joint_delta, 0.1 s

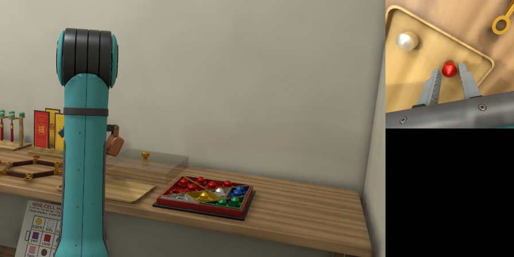R joints -45 3 109 0 68 77, 493 427 38, 0 0 -100, 53 85 0, 31. Camera -536 -620 468, 83 53 -18, 54 -84 7

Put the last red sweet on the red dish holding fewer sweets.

R500501502500497500500
